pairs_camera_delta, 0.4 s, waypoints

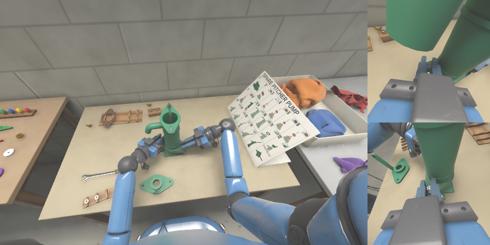R 2 112 733, -87 42 26, -18 -76 62, 14. L -115 77 762, 47 -41 78, 87 39 -32, 14. Base. Camera 716, 0 -63 -78

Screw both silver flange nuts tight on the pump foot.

R: position x=-1 y=+1 z=+1 rotation rx=+0.0 ry=+4.6 rz=+5.2 grip=-5 | L: position x=+0 y=+0 z=+1 rotation rx=+0.1 ry=+4.6 rz=+4.9 grip=-6 | base forward=+0 left=+0 turn_left=+0.0
